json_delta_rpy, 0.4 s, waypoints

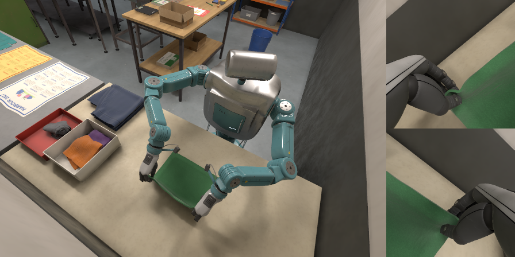R 716 -123 894, 9 8 -99, 100 -3 8, 0, tips 15 41 123, 21 55 125, 5 54 124. L 716 126 893, 7 -14 -99, -100 3 -8, 0, tips 17 -42 123, 21 -57 125, 4 -53 123. Base. Camera 917 165 1684, -55 -28 -79, -54 84 7

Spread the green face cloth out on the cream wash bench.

{"right": {"position": {"x": -42.0, "y": -1.3, "z": 13.1}, "rotation": {"roll": -0.1, "pitch": -5.5, "yaw": -0.1}, "thumb": {"thumb_x": 2.2, "thumb_y": 16.4, "thumb_z": -6.9}, "index": {"index_x": -1.1, "index_y": -12.8, "index_z": -5.3}, "middle": {"middle_x": 0.1, "middle_y": -4.1, "middle_z": -2.0}}, "left": {"position": {"x": -44.6, "y": -2.4, "z": 12.9}, "rotation": {"roll": 0.1, "pitch": -5.5, "yaw": -0.3}, "thumb": {"thumb_x": 0.5, "thumb_y": -16.0, "thumb_z": -7.3}, "index": {"index_x": -1.0, "index_y": 13.0, "index_z": -5.0}, "middle": {"middle_x": 0.2, "middle_y": 0.4, "middle_z": -0.6}}, "base": {"forward": 0.0, "left": -0.2, "turn_left": 0.0}}
